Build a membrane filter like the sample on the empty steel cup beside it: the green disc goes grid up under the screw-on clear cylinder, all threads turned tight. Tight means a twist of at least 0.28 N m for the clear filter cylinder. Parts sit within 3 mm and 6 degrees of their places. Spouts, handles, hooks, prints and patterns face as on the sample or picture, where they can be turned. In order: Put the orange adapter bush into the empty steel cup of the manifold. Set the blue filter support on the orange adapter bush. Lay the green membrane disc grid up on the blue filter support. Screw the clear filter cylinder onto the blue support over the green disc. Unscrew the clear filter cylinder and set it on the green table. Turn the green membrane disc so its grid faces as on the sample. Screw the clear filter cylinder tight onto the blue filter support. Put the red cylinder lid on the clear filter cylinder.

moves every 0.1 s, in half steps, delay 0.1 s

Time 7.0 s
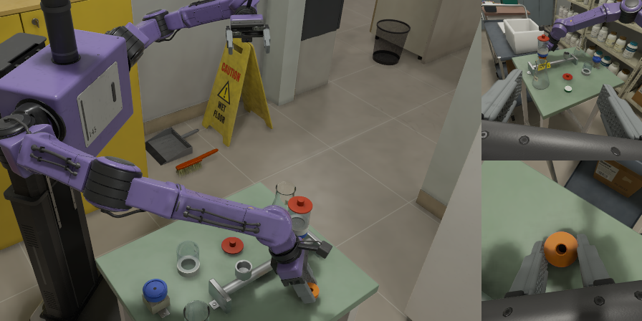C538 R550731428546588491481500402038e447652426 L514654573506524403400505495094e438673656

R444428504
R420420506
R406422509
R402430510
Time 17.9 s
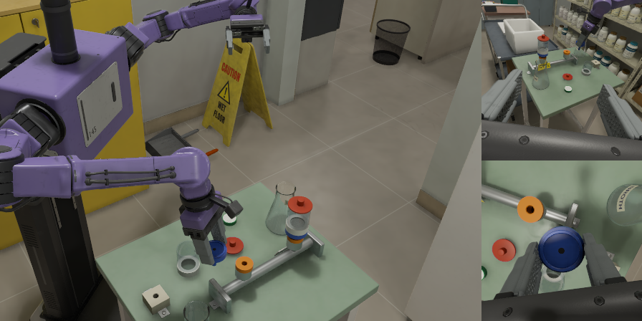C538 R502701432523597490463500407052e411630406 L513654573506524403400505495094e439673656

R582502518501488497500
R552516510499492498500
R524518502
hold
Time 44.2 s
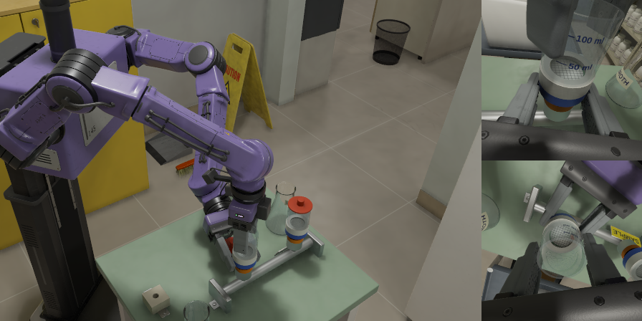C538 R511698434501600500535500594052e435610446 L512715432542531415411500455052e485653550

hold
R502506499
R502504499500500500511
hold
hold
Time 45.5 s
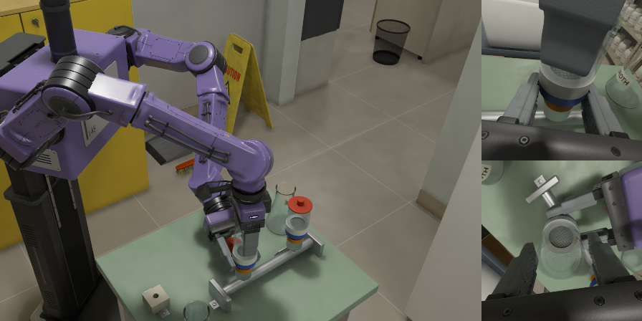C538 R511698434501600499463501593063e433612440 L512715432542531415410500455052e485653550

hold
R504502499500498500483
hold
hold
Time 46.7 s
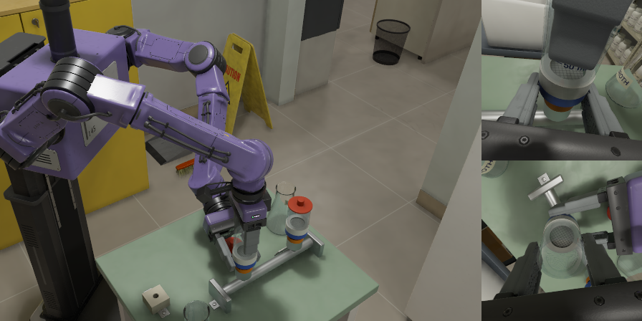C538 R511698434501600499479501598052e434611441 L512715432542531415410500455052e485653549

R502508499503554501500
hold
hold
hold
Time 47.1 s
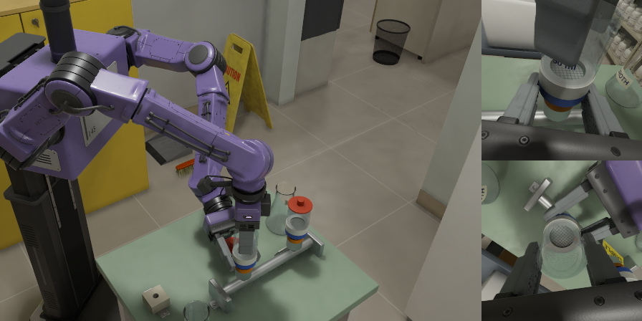C538 R511698434501600499502501600052e434611443 L512715432542531415410500456052e485653549

hold
R502508499502536499500
R502508499502562499500
R502508499502560499500
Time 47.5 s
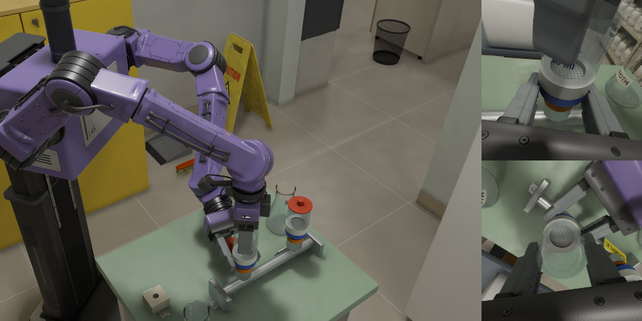C538 R511698434501600499517501599052e434610445 L512715432542531415410500456052e485653550

hold
hold
hold
hold
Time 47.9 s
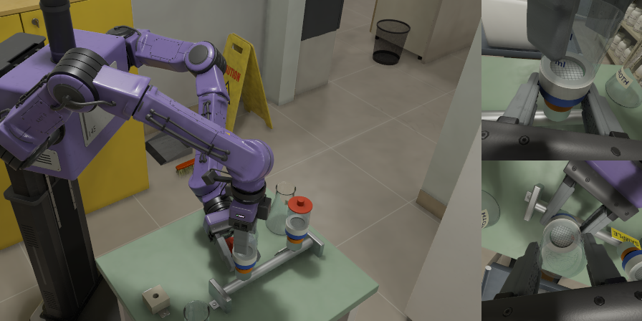C538 R511698434501600499530501595052e435610446 L512715432542531415410500456052e485653550

R502508499503522501500e510498528
R502508499503536501500e519496561
R502508499502534499500e518496559
hold
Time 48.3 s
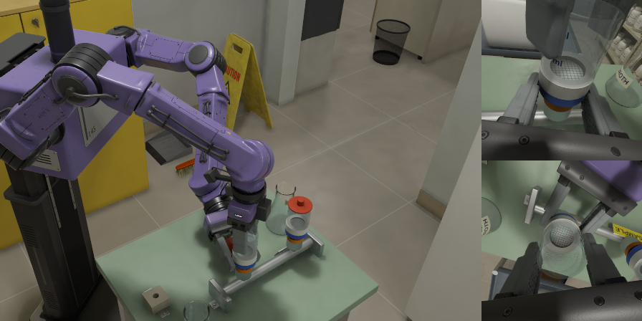C538 R511698434501600499542501591052e437610453 L512715432540531414409500457052e485653550

hold
R504508499502510499500
hold
hold
R504508499502502499500 L502508499501494502500
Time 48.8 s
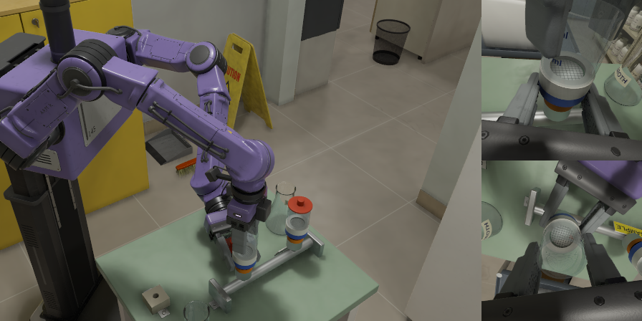C538 R511698434501600499543500590052e437610454 L512715432540531414409500458052e485653550

R504508499502494499500 L502504499498494501500
L502502499
L502502499498496501524
hold
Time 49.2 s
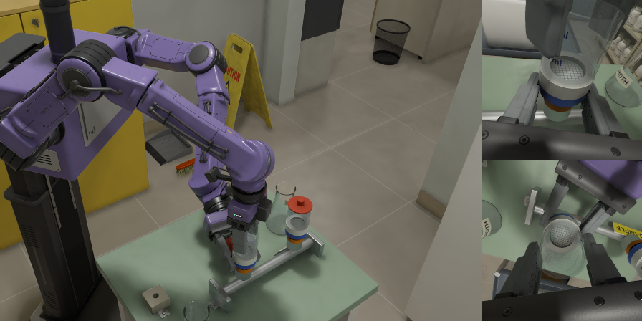C538 R511698434500600499540500591052e437609454 L512715432542532415410500456061e485653550

R503508501 L503502501
hold
hold
hold
R503508501500496500500
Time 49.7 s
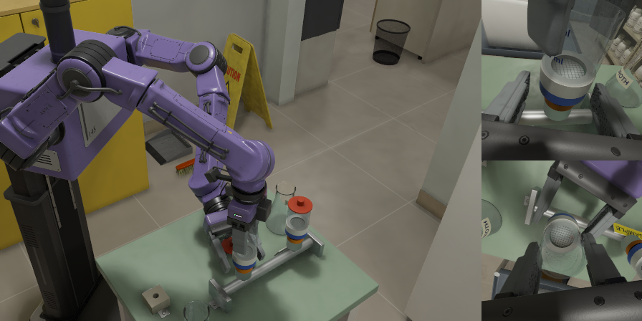C538 R511698434500600499540500592052e437609454 L512715432542531415410499456076e485653550

R503508501500486500500
R503508501500474500500
R502508499502466499500e496502476 L501502497
R502508499502464499500e493504467
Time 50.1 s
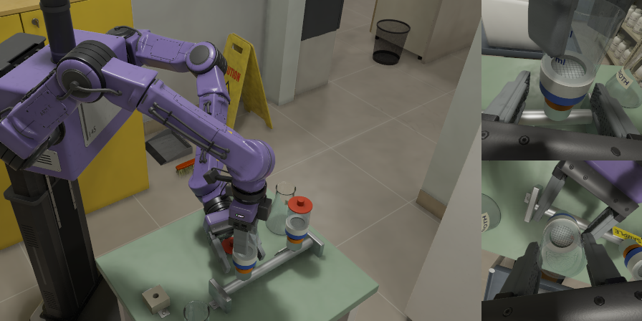C538 R511698434500600499527501596052e437609452 L512715432542531415410499456076e485653550

R502508499502462499500e493504467
R502508499500462500500
R503508501500462500500
R503508501500462500500
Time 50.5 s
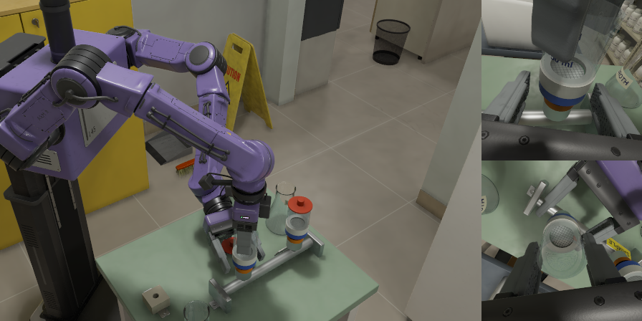C538 R511698434500600499508501600052e435610448 L512715432542531415410499456076e485653550

R503508501500462500500
R502508499500462500500
R502508499500462500500e496508476
R502508499500462500500e493510468
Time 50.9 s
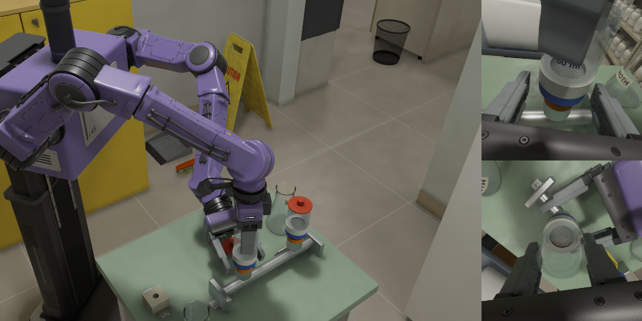C538 R511698434500600499483501599052e435610446 L512715432542531415410499456076e485653550

R502508499500460500500
R502508499502460499500
R502508499500462500500
R503508501500462500500
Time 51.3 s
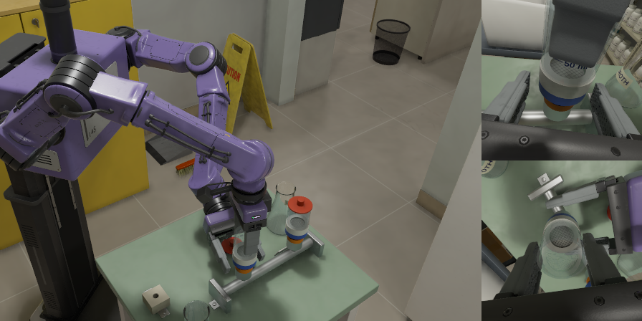C538 R511698434501600500464500593052e434612441 L512715432542531415410499456076e485653550

R503508501500462500500
R501508502500464500500
R500508500500474500500
hold
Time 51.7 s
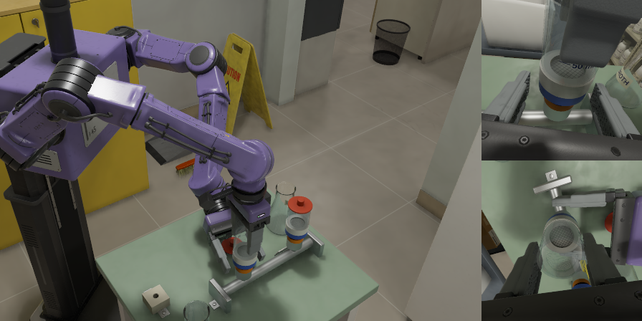C538 R511698434501600499445501583052e433612440 L512715432542531415410499456076e485653550

hold
R503508501
hold
hold
hold
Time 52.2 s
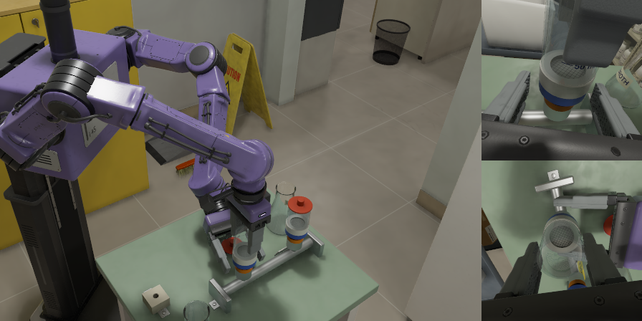C538 R511698434500600499444501583052e433612440 L512715432542531415410499456076e485653550

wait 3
R502508499500486500500
R502508499500474500500
R502508499500466500500
R502508499500464500500 L502502499
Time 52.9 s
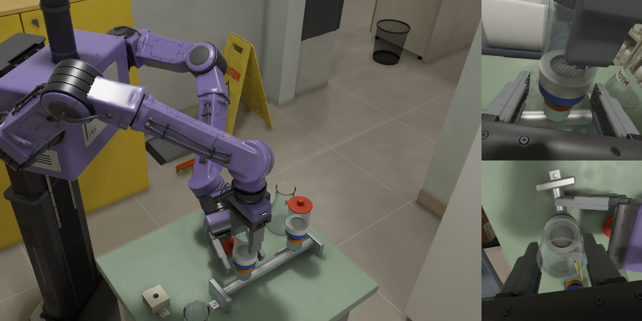C538 R511698434500600500435501576052e433613439 L512715432542531415410499456076e485653550

R500508500500462500500
R500508500500462500500
R500508500500462500500
R502508499500462500500
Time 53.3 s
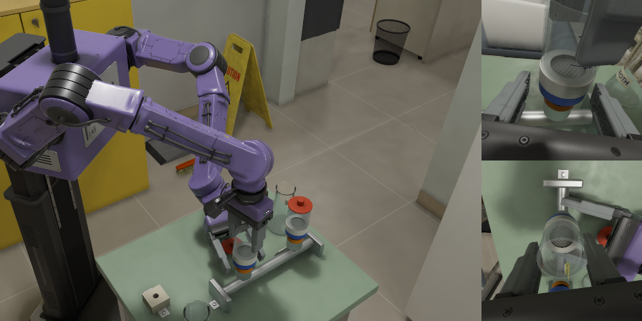C538 R511698434501600500420501560052e433613437 L512715432542531415410499456076e485653550

R500508500500462500500
R500508500500462500500
R500508500500462500500
R503508501500464500500
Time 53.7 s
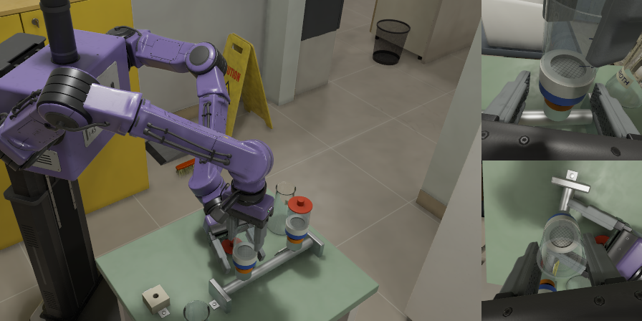C538 R511698434501600500410501544052e432614435 L512715432542531415410499456076e485653550

R502508499500474500500
hold
hold
hold
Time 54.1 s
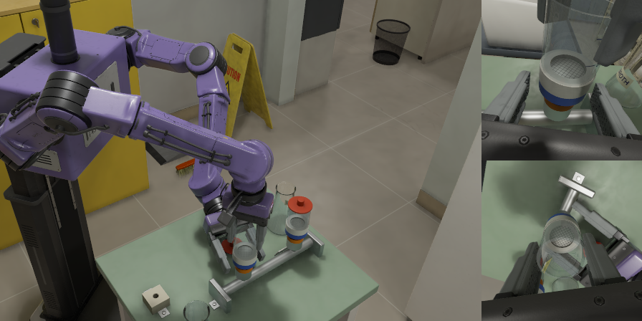C538 R511698434501600500405501531052e432615434 L512715432542531415410499456076e485653550

hold
L502500499500500500486
L502500499500500500481
hold
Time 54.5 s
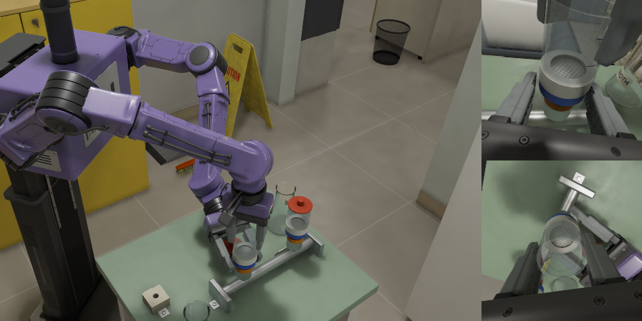C538 R511698434501600500405501531052e432615434 L512715432542531415410499456057e485653550

L502500499500500500497
hold
L502500499500500500497
hold
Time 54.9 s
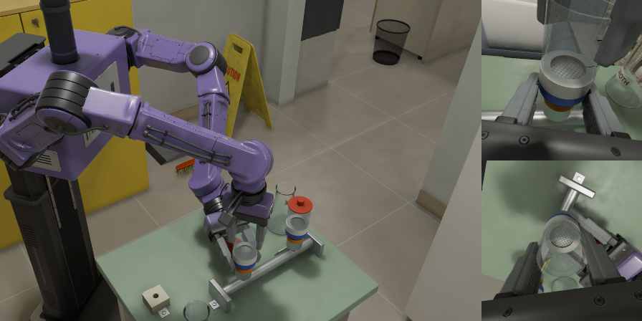C538 R511698434501600500405501531052e432615434 L512715432542531415410499456053e485653550

L502502499500500500490
L502506499502500499500
L502512499504500501500
L501514497
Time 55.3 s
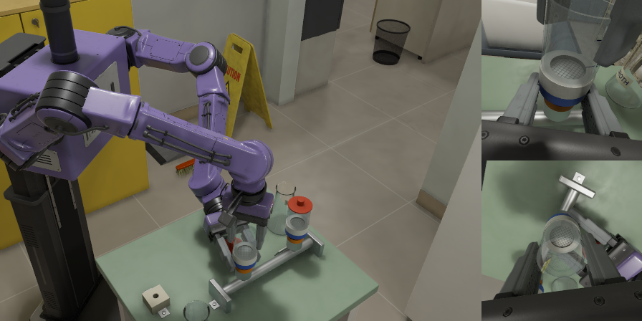C538 R511698434501600500405501530052e432615434 L512715432542531415410500456052e485653550

hold
hold
hold
R503508501498484501500
R503508501498464501500
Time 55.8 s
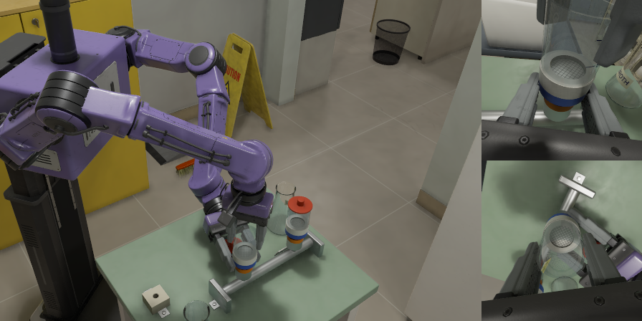C538 R511698434501600500404501529052e432615434 L512715432542531415411500455052e485653550

R503508501498428501500e499504492
R502508499498396501500e497508486
R502508499498376501500e498510482
R502508499498370501500e497512480
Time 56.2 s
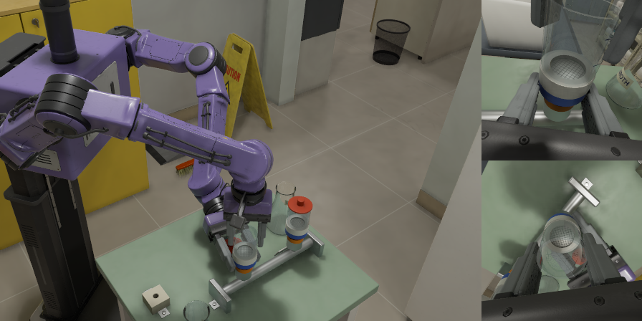C538 R511698434501600500402501478052e432616432 L512715432543531415411500455052e485653550

R502508499498370501500e497514480
R502508499498370501500e496514482
R502508499498368501500e496514482
R502508499498368501500e496512482
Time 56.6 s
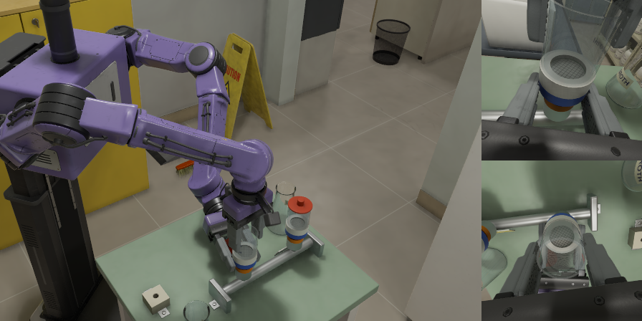C538 R511698434500600500437500422052e431618429 L512715432543530415411500455052e485653550

R502508499500368500500e497512484
R502508499500370500500
R502508499500370500500
R502508499500370500500
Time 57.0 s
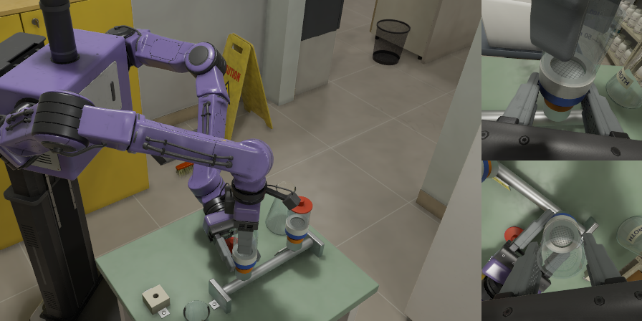C538 R511698434500600500509500400052e431620426 L512715432543531415411500455052e485653550

R502508499500368500500
R502508499500368500500
R502508499500368500500
R502508499500370500500e497506491
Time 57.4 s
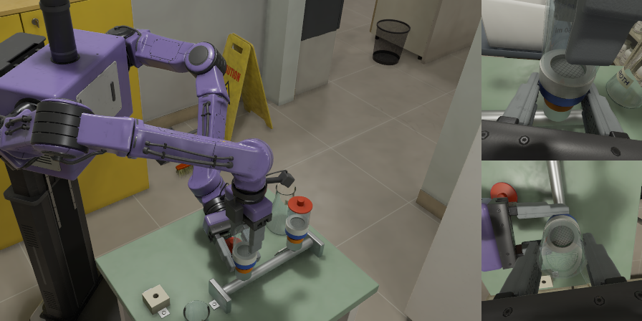C538 R511697434500600499576500435052e431622424 L512715432543531415411500455052e485653550

R502508499500370500500e497506491
R502506499500370500500e497506492
R502506499500368500500
R502506499500368500500
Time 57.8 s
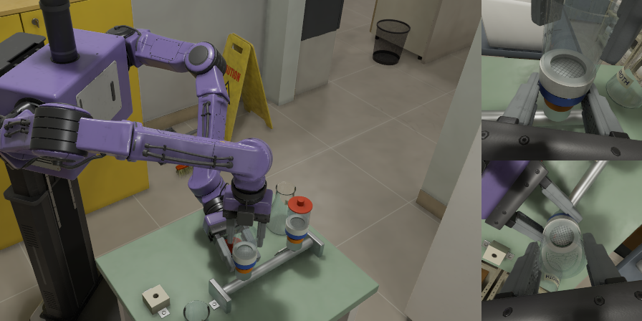C538 R511697434500600499600500506052e430623423 L512715432542531415411500455052e485653550

R502506499500368500500
R502506499501376502500
R504504499501412502500
R504502499503454501511
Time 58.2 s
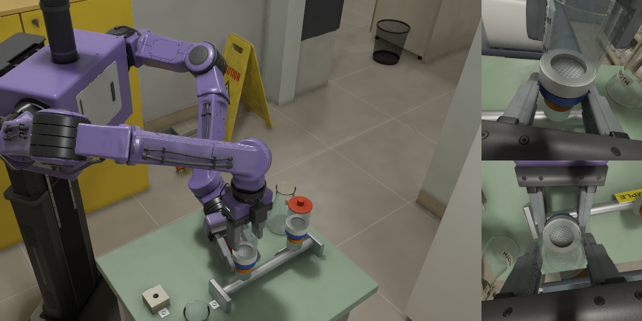C538 R511697434501600499569500572052e430625421 L512715432542531415411500455052e485653550

R502502499502484499500
hold
hold
R503502497500506500500
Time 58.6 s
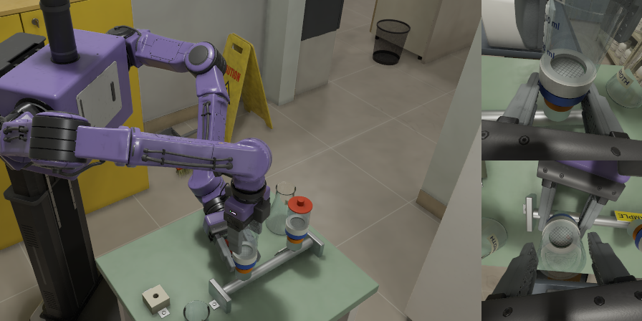C538 R511697434501600500560500580063e430625421 L512715432542531415410500455052e485653549

R503502497500542500500
R503502497500584500500e503490509
R503502497502616499500
R503502497502628499500
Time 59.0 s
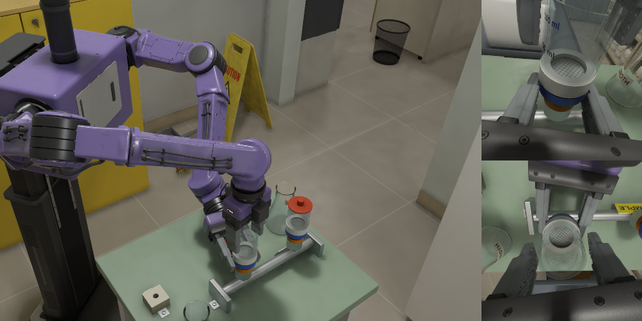C538 R511697434501600499580500560063e430624422 L512715432542531415410500455052e485653549

R503504497503632501500
R503504497503632501500
R502504499500632500500
R502502499500630500500e500486513
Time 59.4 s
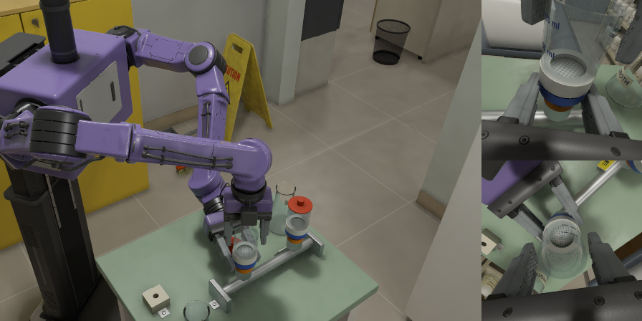C538 R511697434500600500597500477063e430623423 L512715432542531415410500455052e485653549

R502502499500630500500
R503502497502632499500
R503502497502632499500
R503502497502632499500
